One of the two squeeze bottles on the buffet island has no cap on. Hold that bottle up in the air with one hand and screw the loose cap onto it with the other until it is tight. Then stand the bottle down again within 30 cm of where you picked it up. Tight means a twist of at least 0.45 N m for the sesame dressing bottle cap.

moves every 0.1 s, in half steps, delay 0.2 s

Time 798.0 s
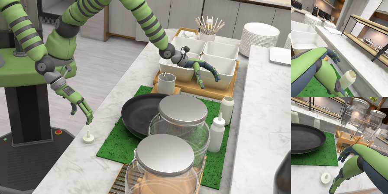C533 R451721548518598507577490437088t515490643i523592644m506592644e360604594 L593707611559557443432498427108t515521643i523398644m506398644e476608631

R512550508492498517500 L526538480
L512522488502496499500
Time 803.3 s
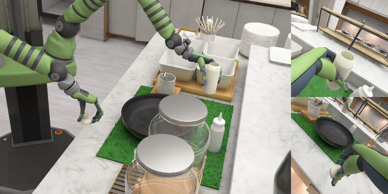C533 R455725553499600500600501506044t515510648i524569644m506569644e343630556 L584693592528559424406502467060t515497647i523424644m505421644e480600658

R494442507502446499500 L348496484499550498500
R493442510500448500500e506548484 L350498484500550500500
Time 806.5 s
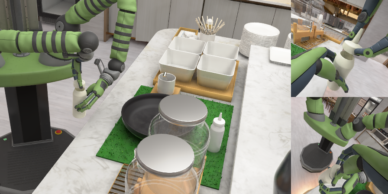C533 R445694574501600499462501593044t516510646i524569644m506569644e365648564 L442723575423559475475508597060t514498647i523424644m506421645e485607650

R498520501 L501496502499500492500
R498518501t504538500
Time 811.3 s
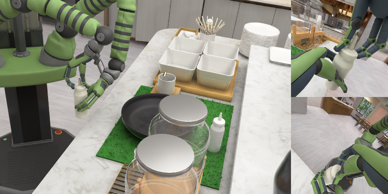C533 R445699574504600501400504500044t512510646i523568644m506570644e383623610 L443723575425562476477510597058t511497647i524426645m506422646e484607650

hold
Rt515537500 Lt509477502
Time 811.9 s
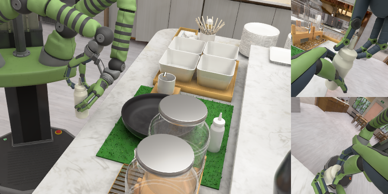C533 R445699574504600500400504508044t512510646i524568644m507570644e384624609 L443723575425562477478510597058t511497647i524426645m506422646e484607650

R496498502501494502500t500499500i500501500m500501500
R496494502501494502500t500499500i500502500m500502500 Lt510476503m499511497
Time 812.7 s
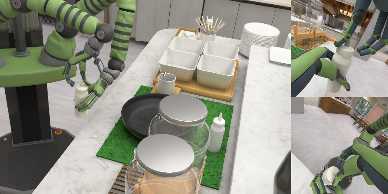C533 R445694574504600501400504503053t512506646i524573644m507574644e383622609 L443723575426562475476510597056t521496648i523427645m505423645e484606651

R404450442500466500500t502492501i500515500m500515500 L577476516500472500500
R389476433500466500500t501492500i500509500 L599454520499462498500t498477500
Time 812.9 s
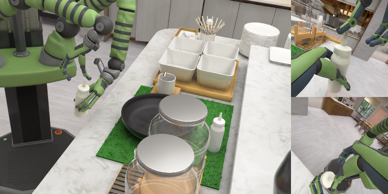C533 R444687573504600501400504497073t514496644i524584644m507584644e381618610 L444723575426562475475509596055t522495648i523428644m505423645e484606651

R389492433500466500500t500493498 L608428522499456498500t498476501
R396498439500470500500 L606408523499452498500
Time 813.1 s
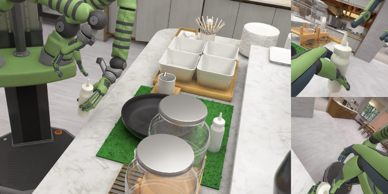C533 R437682569504600502401504488091t515488645i523594644m507594644e375611609 L449722576428562470469509595055t521495648i523428644m505423645e484605653

R412500450500474500500 L606402523500452500500t498476502i498520494m501512497
R429500459498480501500 L611408523500450500500
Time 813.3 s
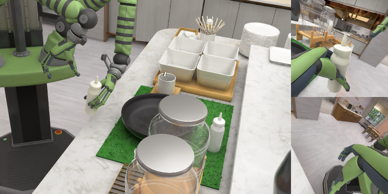C533 R429681564504600502402504479099t515485644i523598644m507598644e367604608 L458718577432563462459509591056t519496647i523428644m505423646e481601658

R453500473 L620424523500450500500
R474500485 L629440524500450500500
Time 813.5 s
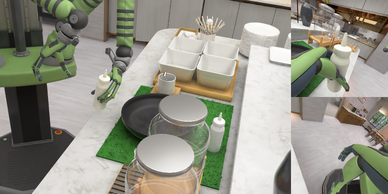C533 R421681559504600503404504472102t515482643i523598644m507599644e362599607 L466710578437563454447510584056t518496647i523428644m505422646e475595664

R489498494500498500500 L636456525500450500500t499476502
L640470525499450498500
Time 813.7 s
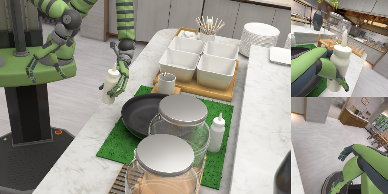C533 R417681556503600502406504467102t515482643i523598644m507599644e358597607 L476704579444563446436509577056t517496647i523428644m505422646e470591669

R496498502 L642480524499450498500
L641488522499450498500
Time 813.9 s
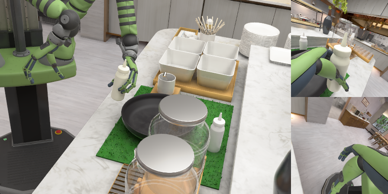C533 R416681556503600502406504467102t515482643i523598644m507599644e357596607 L487700580451563439427509567055t517496647i523428644m505422646e467589671

L642494524499450498500
L641496522499450498500
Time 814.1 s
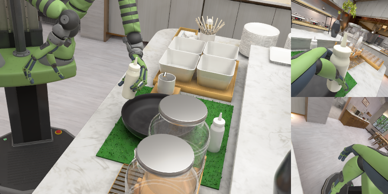C533 R416681556503600503406504466102t515482643i523598644m507599644e357596606 L498699582460562433418509557054t516494648i523428644m505422646e467589672

L641496522499450498500
L641496522500450500500t499477501
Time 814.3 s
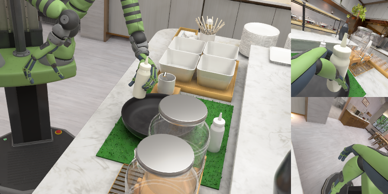C533 R416681556503600503406504466102t515482643i523598644m507599644e357596606 L510698583469562428412509546054t516494648i523428644m505422646e468589672

L641496520500450500500
L641496520500450500500
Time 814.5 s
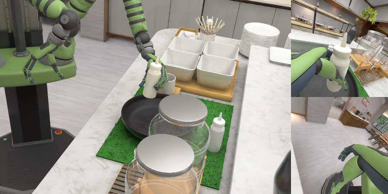C533 R416681556503600503406504466102t515482643i523598644m507599644e357596606 L525698585482562424405510530054t516494648i523428644m505422646e470591671

L640496519499450498500
L640496519499448498500
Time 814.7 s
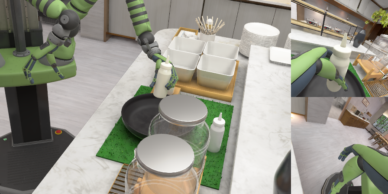C533 R416681556503600503406504466102t515482643i523598644m507599644e357596606 L534698586489562422403509521054t514494648i523428644m505422646e471592670

L641496516501448497500
L642496518502448499500
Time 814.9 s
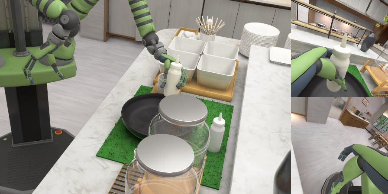C533 R416681556503600503406504466102t515482643i523598644m507599644e357596606 L546698588500562422401509508055t514495648i523428644m505422646e473593669

L641496516502450499500
L641496516500450500500
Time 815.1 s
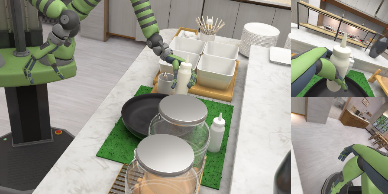C533 R416681556503600503406504466102t515482643i523598644m507599644e357596606 L557698589511562422401509494055t514495648i523428644m505422646e476595666

L640500514499450498500
L640508514499450498500
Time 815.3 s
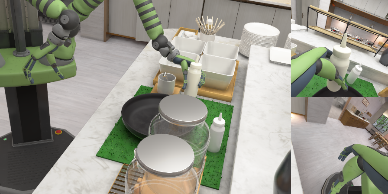C533 R416681556503600503406504466102t515482643i523598644m507599644e357596607 L569698590521562425402509480055t514495648i523428644m505422646e478598662

L635526512501450497500
L628546511502450499500
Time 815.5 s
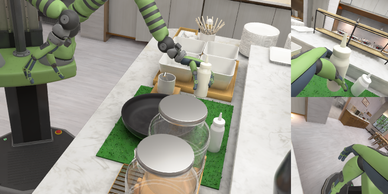C533 R416681556503600503406504466102t515482643i523598644m507599644e357596607 L581698592531562428406509468055t514495648i523428644m505422646e480601657

L608574507501450497500t502477501
L584598502501450497500e520628344
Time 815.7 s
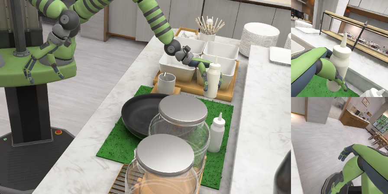C533 R416681556503600503406504466102t515482643i523598644m507599644e357596607 L593700593540562432411509455055t514495648i523428644m505422646e483605650

L556618497501450497500e509640343
L534626493501452497500e500646353
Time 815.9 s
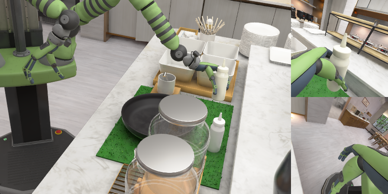C533 R416681556503600502406504466102t515482643i523598644m507599644e357596607 L603705595548562438418508444055t514495647i523428644m505422646e486613641

L519618494501462497500e500634388
L511606495501474497500e506616425
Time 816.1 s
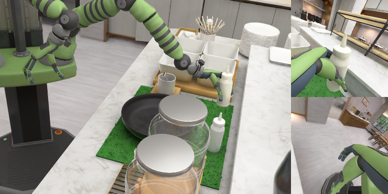C533 R416681556503600502406504466102t515482643i523598644m507599644e357596607 L609714595556562445426509433056t514496647i523428644m505422646e487623629

L506584499e510590458
L503562501
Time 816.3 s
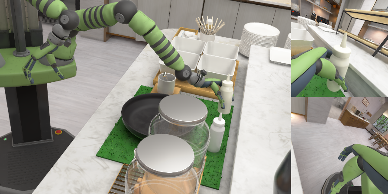C533 R416681556503600503406504466102t515482643i523598644m507599644e357596607 L612724595562562452434509425056t514496647i523428644m505422646e487633619

L499536503
hold
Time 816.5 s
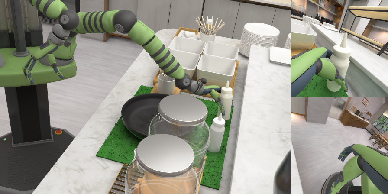C533 R416681556503600503406504467102t515482643i523598644m507599644e357596607 L613733595565562456439509422056t514496647i523428644m505422646e488643614

Lt503476502
hold
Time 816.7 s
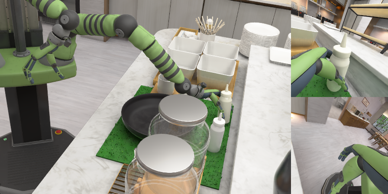C533 R416681556503600503406504466102t515482643i523598644m507599644e357596607 L614736595566562456439509421056t514496647i523428644m505422646e489644614

hold
hold
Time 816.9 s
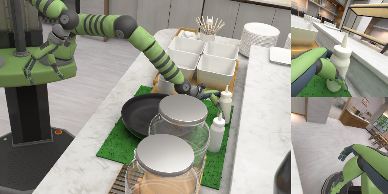C533 R416681556503600503406504467102t515482643i523598644m507599644e357596607 L613736595566561456439510421056t514496647i523428644m505422646e489645614

L501500497509500505500
L503502492515500509500
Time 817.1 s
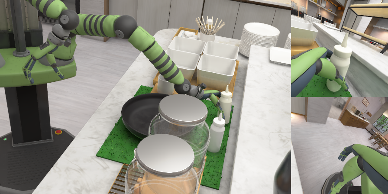C533 R416681556503600503406504467102t515482643i523598644m507599644e357596607 L614736595566562457439510421055t516495648i524428644m505422646e489645614

L503502488520500511500
L502502486520500511500
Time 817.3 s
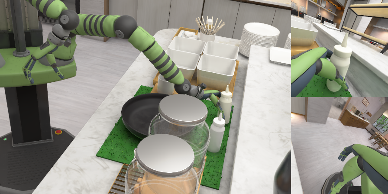C533 R416681556503600503406504467102t515482643i523598644m507599644e357596607 L614736595566562457439510421055t516495648i523428644m505422646e489645614

hold
L499498494509500505500
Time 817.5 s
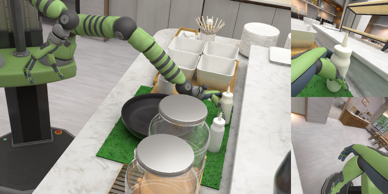C533 R416681556503600503406504467102t515482643i523598644m507599644e357596607 L614737594563567462439514422055t516495648i524428644m505422646e488647613

L497498499
hold
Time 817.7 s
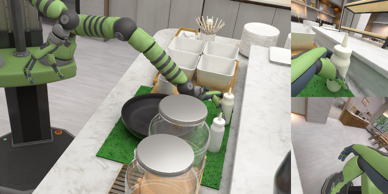C533 R416681556503600503406504466102t515482643i523598644m507599644e357596607 L614737594562570464438515423055t516495648i523428644m505422646e489647613

hold
hold
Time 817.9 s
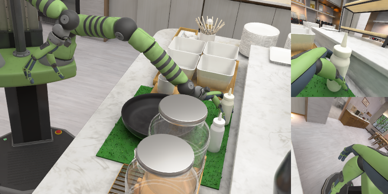C533 R416681556503600503406504466102t515482643i523598644m507599644e357596607 L614737593561571466438516423055t516495648i523428644m505422646e489647613

Lt500482501i498515496m500510497
Lt500494501i499505499m500503499
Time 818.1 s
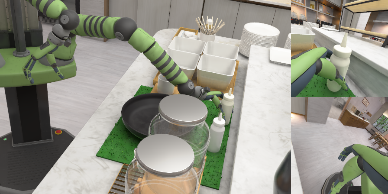C533 R416681556503600503406504466102t515482643i523598644m507599644e357596607 L614737593561571466438516423055t516495648i523428644m505422646e489647613

L496496502t500501502i500499500m500499500
Lt500501500i500499500m500499500
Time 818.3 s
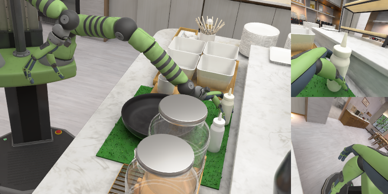C533 R416681556503600503406504467102t515482643i523598644m507599644e357596607 L614737593561571466438516423055t516495647i524428644m505422646e489647613

L496494502t501498499i500498500m500498500
L495492502t500503497i500497500m500497500
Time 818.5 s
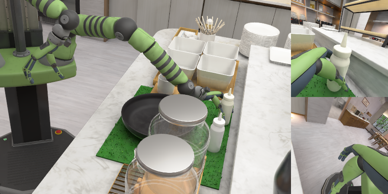C533 R416681556503600503406504467102t515482643i523598644m507599644e357596607 L614737593561571466438516423057t516496648i524427645m505421646e489647613

L490480507t500507499i500493500m500493500
L482466513t500523496i499482499m500483498
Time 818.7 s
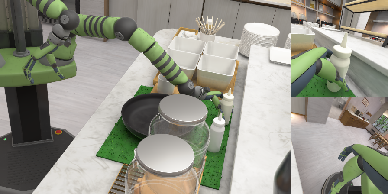C533 R416681556503600503406504467102t515482643i523598644m507599644e357596607 L614737593561571465438516423059t515497648i524426644m505420646e489647613

L472446521t500528495i499470498m501478498e474448496
L462430528i499478499m501484498
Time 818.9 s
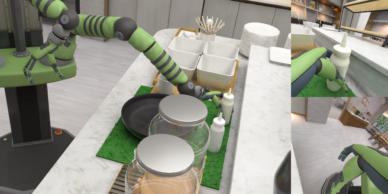C533 R416681556503600503406504467102t515482643i523598644m507599644e357596607 L614737594561571465438516423064t515499646i524423645m505417646e489646613

L456416533i500490499m501494499
L454406534t500503499
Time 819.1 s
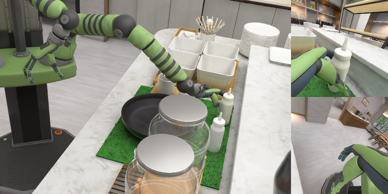C533 R416681556503600503406504466102t515482643i523598644m507599644e357596607 L612734595561571465438516423095t516515645i523408644m506404644e487642613

L454402534t500499500i500501500m500501500
L456402533t500498501
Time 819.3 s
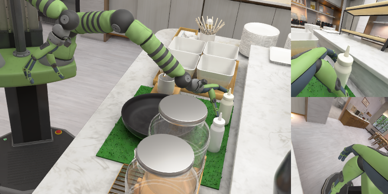C533 R416681556503600503406504467102t515482643i523598644m507599644e357596607 L609728597561571465438516423114t515526642i523397643m506397644e484636613

L457404532t500497501
L460410529t500497501
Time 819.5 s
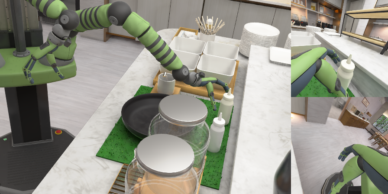C533 R416681556503600503406504467102t515482643i523598644m507599644e357596607 L606720599561571465438516423113t515525642i523398643m506398643e481628615

L465422524t500496500
L471434519t500497500
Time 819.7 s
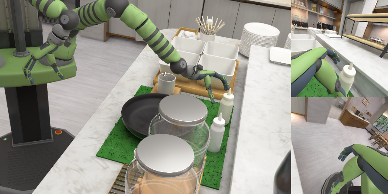C533 R416681556503600503406504467102t515482643i523598644m507599644e357596607 L603713602561571465438516423112t516524642i523397643m506398643e478621617

L482456514
hold
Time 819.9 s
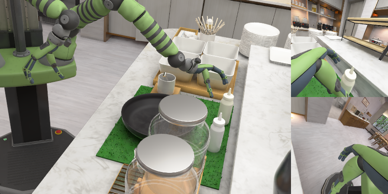C533 R416681556503600503406504467102t515482643i523598644m507599644e357596607 L600706604561571465438516423109t516522643i523397643m506398644e475615620

hold
L496494502
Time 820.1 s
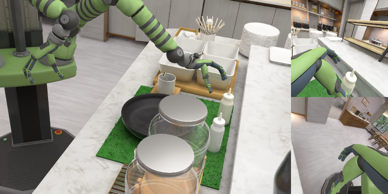C533 R416681556503600503406504467102t515482643i523598644m507599644e357596607 L598702605561571465438516423107t516520643i523397643m506398644e473611623

hold
hold
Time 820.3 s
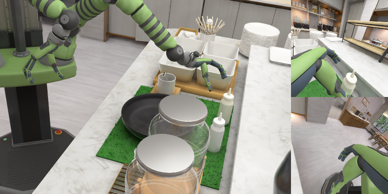C533 R416681556503600503406504467102t515482643i523598644m507599644e357596607 L598701605561571465438516423107t516520643i523397643m506398644e473610623

hold
L496498502
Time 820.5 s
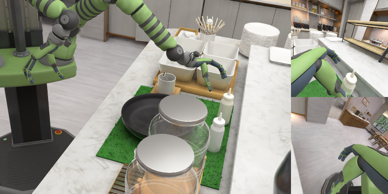C533 R416681556503600503406504466102t515482643i523598644m507599644e357596607 L598701605561571465438516423107t516520643i523397643m506398644e473610623

hold
hold
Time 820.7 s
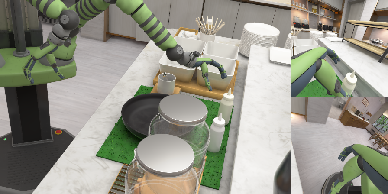C533 R416681556503600503406504466102t515482643i523598644m507599644e357596607 L598701605561571465438516423107t516520643i523397643m506398644e473610623

hold
hold
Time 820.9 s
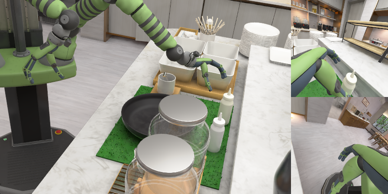C533 R416681556503600503406504466102t515482643i523598644m507599644e357596607 L598701605561571465438516423107t516520643i523397643m506398644e473610623

hold
hold
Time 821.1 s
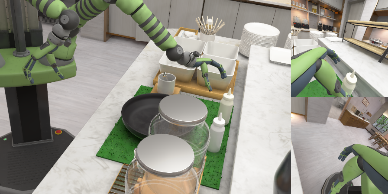C533 R416681556503600503406504466102t515482643i523598644m507599644e357596607 L598701605561571465438516423107t516520643i523397643m506398644e473610623

done
